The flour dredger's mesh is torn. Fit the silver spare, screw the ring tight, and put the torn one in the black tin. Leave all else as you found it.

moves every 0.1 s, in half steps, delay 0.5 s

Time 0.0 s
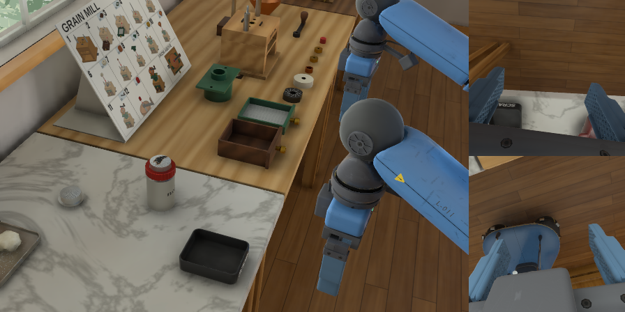C536 R567653508500600500542500591094e633612467 L543652397500600500458500409094e607618357

hold
B501500500
B504501498
R500500500 B508502497
B512502495
B516502494
B520503493
L499500502 B524504492
B526505490
B528505489
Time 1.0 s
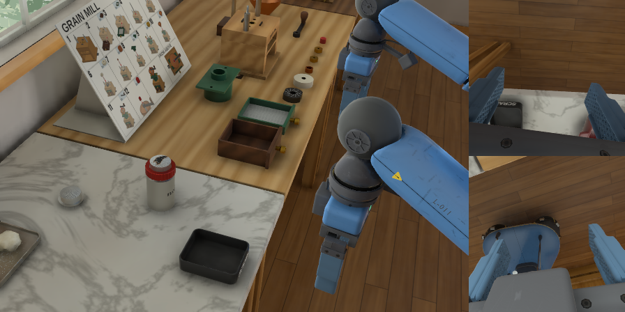C536 R566653509500600500543500590094e632612467 L541651398500600500457500410094e605618357

B531505488
B533506488
B535506487
B536506487
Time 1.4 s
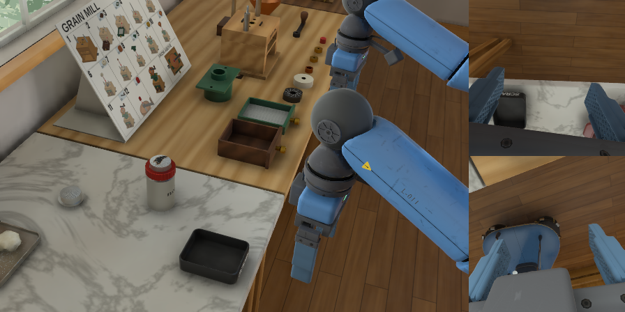C536 R560653513500600500545500590094e625612470 L533652403500600500456500410094e596618361

B537506486
B537506486
B537506486
B536506487
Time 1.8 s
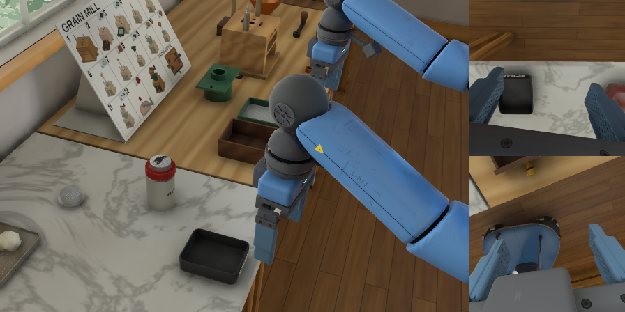C536 R551653520500600500548500588094e615612475 L520652411500600500452500412094e581618367

B534506487
B533506487
B532505488
B530505489
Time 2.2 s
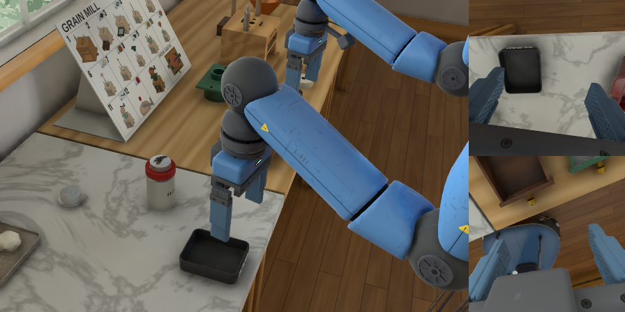C536 R541653529500600500552500586094e602612481 L505652422500600500449500414094e564618375

B527504490
B523504491
B520504493
B517503494
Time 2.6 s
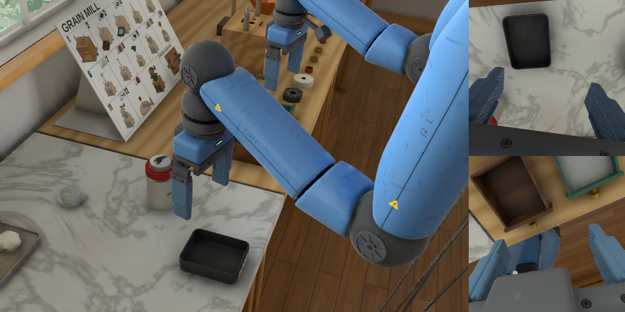C536 R531653538500600500555500584094e591612488 L491652432500600500445500416094e549618383

B514502495
B509502496
B505501498
hold
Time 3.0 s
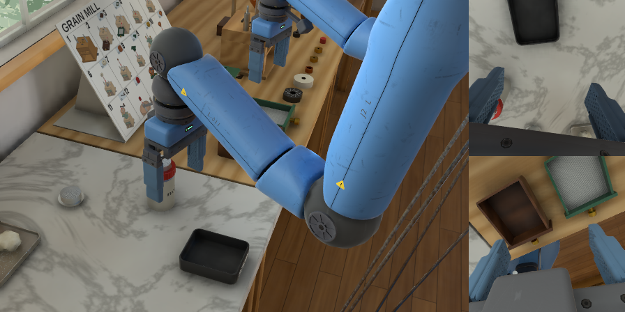C536 R524653546500600500558500582094e582612493 L480652441500600500442500418094e536618390

hold
hold
hold
hold
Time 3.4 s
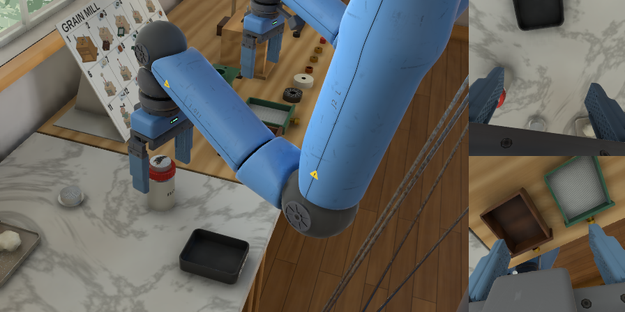C536 R520653549500600500559500581094e577612496 L475652445500600500441500419094e530618394

hold
R500506500e500506500 L500506500e500506500
R500518500e500520500 L500518500e500520500
R501530498e500532500 L501530498e500532500
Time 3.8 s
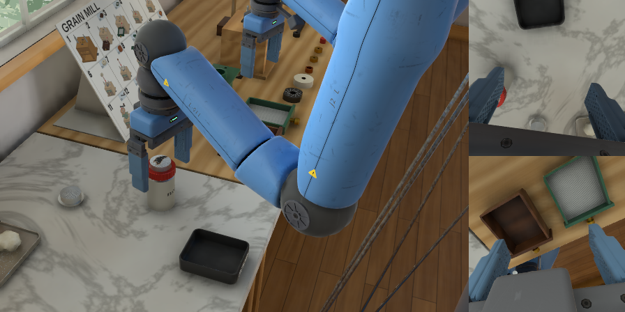C536 R520653550500600500559500581094e577612496 L475652446500600500441500419094e530618394

R500528500e500530500 L500528500e500532500
R500516500e500518500 L500516500e500518500
hold
hold
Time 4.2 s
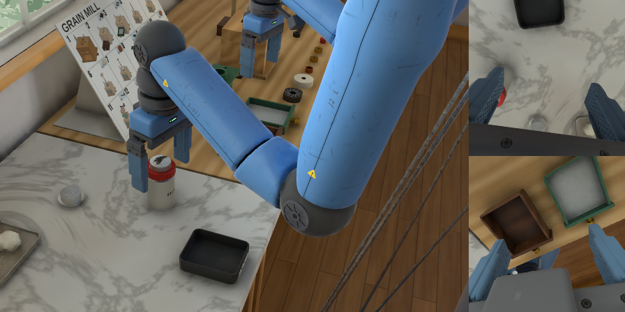C536 R520654550500600500559500581094e577613496 L474652446500600500441500419094e530618394

hold
hold
R498500499500498500500 L500502500500502500500
R486502488504484505500 L500504507500516500500
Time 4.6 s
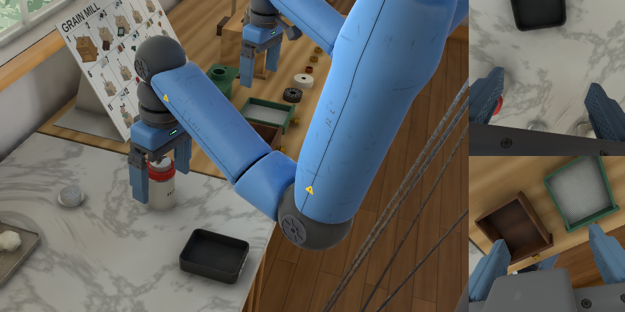C536 R520659550500600500559500581094e577618496 L475658446500600500441500419094e530624394

R471504475506468512494 L498506513500532500500
R456506462508450520500 L499502519500550500500
R443506449511436527490 L499498523500564500500
R436506441508430530500 L498494528500572500500
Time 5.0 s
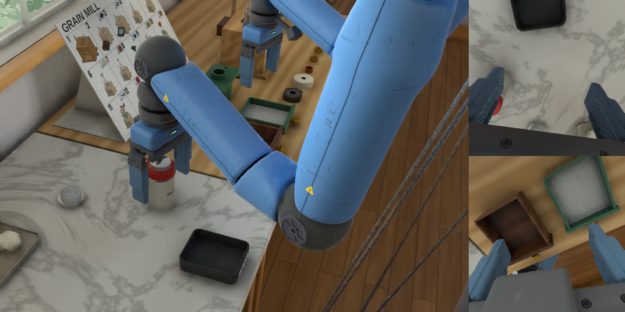C536 R520659550500600500559500581094e577618496 L475658446500600500441500419094e530624394

R434506438503426531495 L497494529500576500497
R433506435497424532500 L497498529500578500500
R434506433495426533496 L497500529500578500496
R435506431490426532500 L498500530500578500500
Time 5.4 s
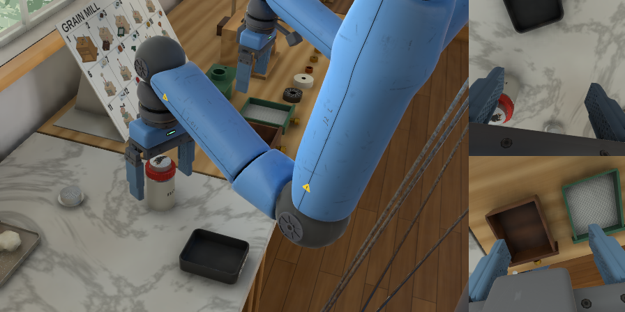C536 R514660544491600503538501592088e579620492 L474659448500600500424500435094e529624395

R439506429484426530495 L497498529500576500500
R443510424479424527500 L497498529500576500500
R445516421477426523493 L497500529500578500500
R454532422478434519500 L497500529500578500500
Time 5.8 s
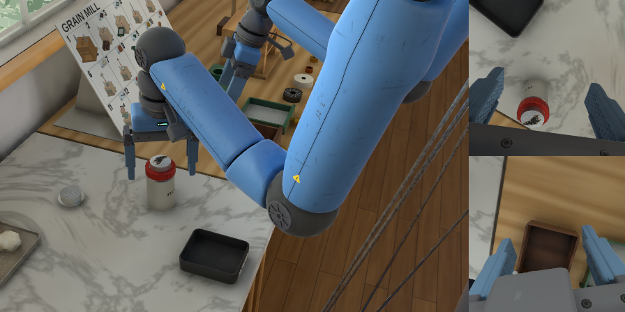C536 R500662530468595494483500598079e582621488 L474658455500600500401500488094e526623399

R466544426479446512497 L497500529500576500497
R479540442484462509500 L498500528501576498500
R490530462491478506500 L498498528501578498496
R496516481496490502500 L500498529502578501500
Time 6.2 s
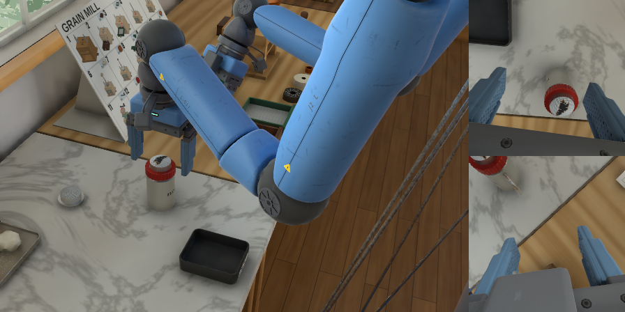C536 R486664514460583462431500573070e576619491 L473658461500600499411500546090e523622404

L500500529502576501500
R502498501 L498502528500576500500
L499504523500576500500
L498508518500574500500
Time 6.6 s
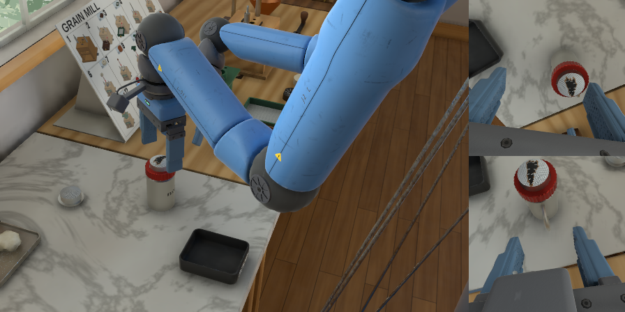C536 R478672498473572436408500538060e562612496 L472658468500600499453501588089e520620408

L499512512500568500500
L501514506502552501500
L501510503502534501500
L500504500500518500500
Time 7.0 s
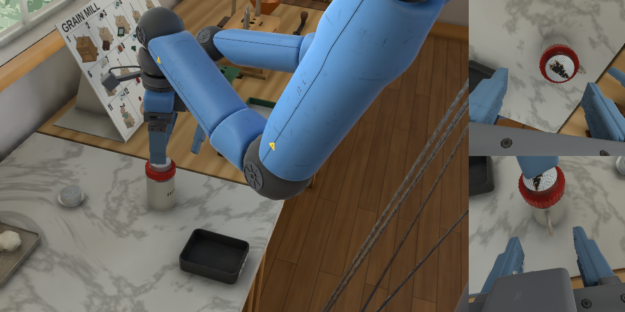C536 R478674496476571433406500534060e559611497 L472658474500600500510500599086e518619413

hold
hold
R492512490500500500482 L499520502500498500490
R486526478500500500468 L496538502500500500488
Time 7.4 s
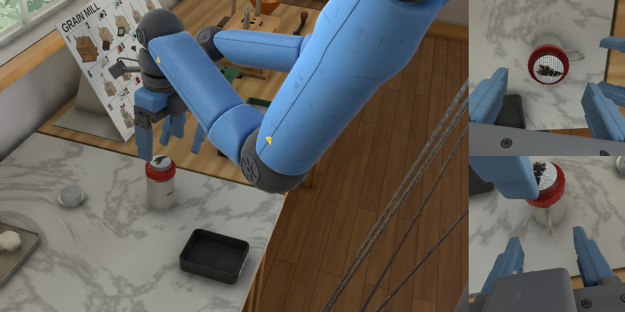C536 R478674496476571434406500534060e559611497 L471661477500600500557500582086e518618414

R486530474 L496548502
R488528475500500500462 L497550501
R490522479 L500540500
R494516484 L502526501
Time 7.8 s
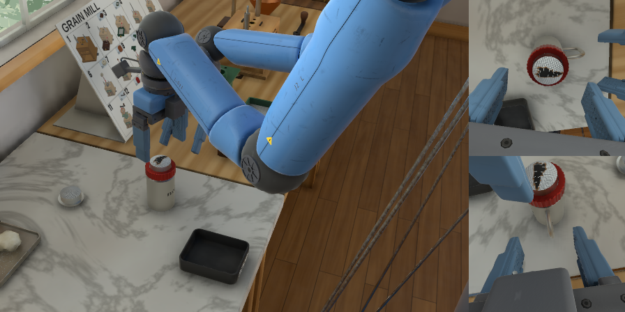C536 R478674496476571434406500534060e560611497 L471661477500600500563500577086e518618414

R498508492 L502512501
hold
hold
R500500500500500500478
